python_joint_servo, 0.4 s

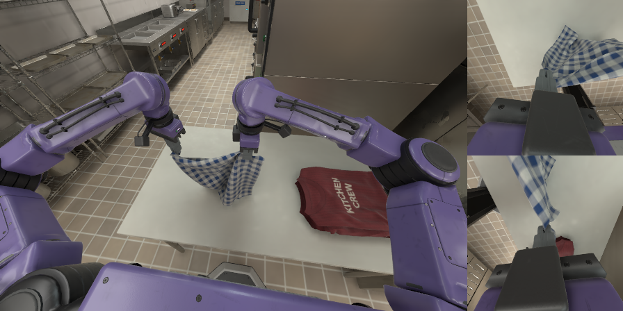R joints 99 17 99 95 -41 -125 29, 458 11 305, 8 0 -100, 100 5 8, 2. L joints 100 64 98 115 -37 -126 79, 455 253 303, 8 0 -100, -30 -95 -2, 2. Torso joints 829. Base. Head 8 50. Camera 127 11 690, 64 9 -77, 14 -99 0
right.servo_j([1.732, 0.302, 1.730, 1.655, -0.714, -2.176, 0.508])
right.gripper.move(0.002)
left.servo_j([1.751, 1.118, 1.714, 2.009, -0.649, -2.200, 1.377])
left.gripper.move(0.002)
torso.move(0.829)
base.move(0.000, 0.000, 0.000)
head.move(0.139, 0.871)

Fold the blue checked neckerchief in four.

right.servo_j([1.772, 0.302, 1.733, 1.605, -0.691, -2.196, 0.483])
right.gripper.move(0.005)
left.servo_j([1.855, 1.084, 1.641, 1.947, -0.629, -2.181, 1.676])
left.gripper.move(0.000)
